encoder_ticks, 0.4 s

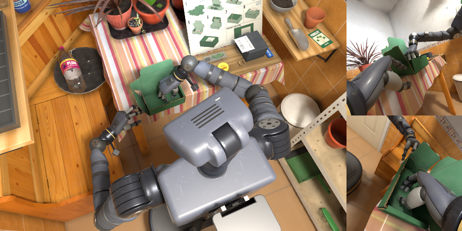R joints 47 28 -53 91 78 -75 -45, 501 -52 777, 0 0 -100, -2 100 0, 17, tips 16 29 124, 23 61 125, 6 61 124, -9 40 62, -21 39 56. L joints -1 26 -9 92 120 -57 -77, 458 114 771, 16 -83 -53, -45 41 -79, 45, tips 16 -26 126, 22 -83 129, 6 -88 126, -10 -40 61, -21 -39 55. Torso joints 617. Base. Camera -84 161 1880, 40 -16 -90, -38 -93 0
2583,2369,1445,3084,2938,1199,1532,17,16,29,124,23,61,125,6,61,124,-9,40,62,-21,39,56,2042,2342,1943,3096,3419,1398,1174,45,16,-26,126,22,-83,129,6,-88,126,-10,-40,61,-21,-39,55,617,0,0,2048

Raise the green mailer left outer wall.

2575,2367,1442,3073,2939,1207,1521,18,16,31,124,23,63,125,6,64,125,-10,41,60,-21,40,54,2256,2420,1848,3057,3349,1263,1157,58,15,-9,125,24,-89,126,6,-87,126,-10,-40,64,-21,-39,59,616,0,0,2048
